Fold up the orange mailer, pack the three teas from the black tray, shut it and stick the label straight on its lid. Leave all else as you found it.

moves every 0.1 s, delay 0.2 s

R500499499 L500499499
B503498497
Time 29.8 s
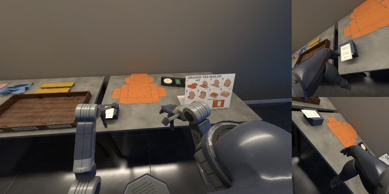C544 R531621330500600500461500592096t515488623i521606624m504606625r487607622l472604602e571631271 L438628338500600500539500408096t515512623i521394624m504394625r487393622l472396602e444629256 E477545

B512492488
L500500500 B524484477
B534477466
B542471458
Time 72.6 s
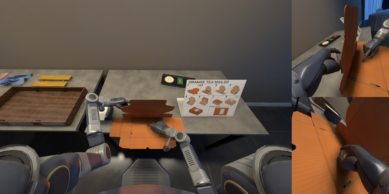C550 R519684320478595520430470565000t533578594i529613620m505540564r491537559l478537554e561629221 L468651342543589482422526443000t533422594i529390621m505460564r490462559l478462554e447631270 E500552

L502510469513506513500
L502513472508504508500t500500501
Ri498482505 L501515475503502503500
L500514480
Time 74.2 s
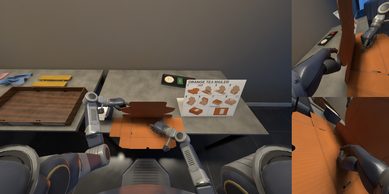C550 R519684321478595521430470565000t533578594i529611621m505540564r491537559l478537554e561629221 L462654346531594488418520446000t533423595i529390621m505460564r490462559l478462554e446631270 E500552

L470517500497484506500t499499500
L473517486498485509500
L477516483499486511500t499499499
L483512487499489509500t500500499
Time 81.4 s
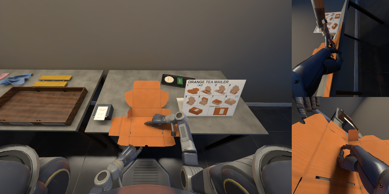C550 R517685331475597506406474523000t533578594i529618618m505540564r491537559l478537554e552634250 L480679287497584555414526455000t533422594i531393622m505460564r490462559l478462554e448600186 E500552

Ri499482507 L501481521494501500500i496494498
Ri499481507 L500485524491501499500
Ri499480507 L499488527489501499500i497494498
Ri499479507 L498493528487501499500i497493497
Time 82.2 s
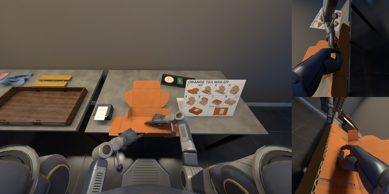C550 R517684331475597507406474523000t533578594i528616619m505540564r491537559l478537554e552634250 L480667303500595533412515455000t533422594i529391621m505460564r490462559l478462554e457617202 E500552

Ri499474507 L499511521488500502500
Ri499473507 L499509515492499502500i498498499
Ri499472507 L499505507496499502500
Li496499500
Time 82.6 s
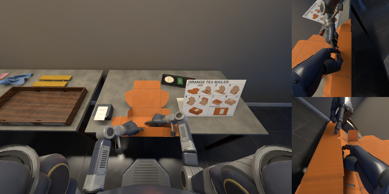C550 R517684331475596507406474523000t533578594i528615619m505540564r491537559l478537554e552634250 L480671312500599513411506454000t533422594i528387620m505460564r490462559l478462554e454629221 E500552

Ri499471506 Li495499500
Ri499470506 L500503501500498502500i495500500
L500500498500497504500i495500500
L500495492501497505500i495501500
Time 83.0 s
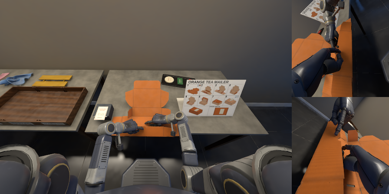C550 R517684331475596507406474524000t533578594i528613620m505540564r491537559l478537554e552634251 L480671314501599510411505455000t533422594i530388620m505460564r490462559l478462554e453630225 E500552

R504513495i499470506 L501490486503497506500
L501488481503497506500i496502501
Ri498469506 L500489478502497504500i498502501e507486472
L492494475501496502500
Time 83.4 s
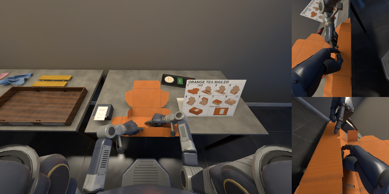C550 R517684331474596507407473524000t533578594i529612620m505540564r491537559l478537554e552634250 L480668309496599513412502453000t533422594i527387620m505460564r490462559l478462554e454628218 E500552

R504512494 L477500472501494499500i499502501
R504510495i498468506 L464504470500492497500i500502501
R504509495 L455505470499490496500i501502501
L463503477500492497500i503500500
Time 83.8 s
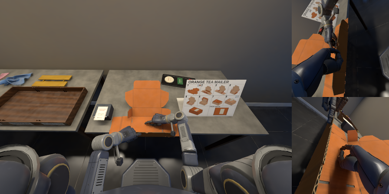C550 R517684331474596507407473524000t533578594i529612620m505540564r491537559l478537554e552634250 L475665299493599515415502447000t533422594i525389621m505460564r490462559l478462554e457619204 E500552

Ri497470506 L482501489
R504511495i497471505 L497501498500499500500i502499500
Ri497472505
Ri497473505
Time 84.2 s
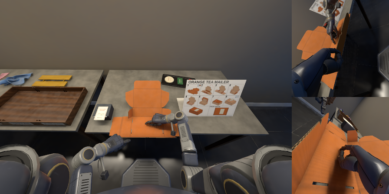C550 R517683331475597507406474524000t533578594i530609622m505540564r491537559l478537554e552634250 L461666290495599515421506439000t533422594i527391622m505460564r490462559l478462554e462611196 E500552

hold
Ri497474505
L500500501
Ri497475504
L500501501
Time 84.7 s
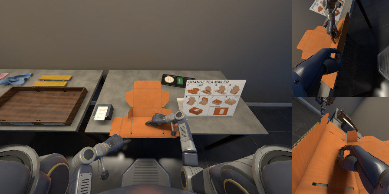C550 R517683331475597507406474523000t533578594i529607622m505540564r491537559l478537554e552634250 L461666290495599515421506438000t533422594i528390622m505460564r490462559l478462554e462611196 E500552

Ri498476504
Ri498477504
Ri498478504 L498501500
L485505501499499500500
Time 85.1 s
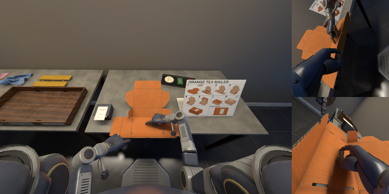C550 R517683331475597506406474523000t533578594i529607622m505540564r491537559l478537554e552634250 L461667290495599515421505438000t533422594i528390622m505460564r490462559l478462554e462612196 E500552

Ri498479504 L471509501499498500500
Ri498479504 L468509502500498500500e501512514
Ri498480504 L472507505
L482500516497501499500
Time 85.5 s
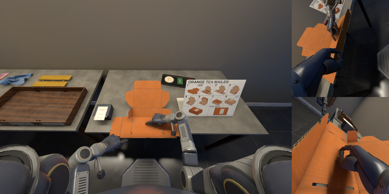C550 R517683331475597506406474523000t533578594i529607622m505540564r491537559l478537554e552634250 L454669290495599514422505437000t533422594i528390622m505460564r490462559l478462554e461614199 E500552

Ri498481504 L492492527494503498500
Ri498481504 L502488533491503498500
Ri498482504 L511488532489501498500
L522487528490498501500i500498499
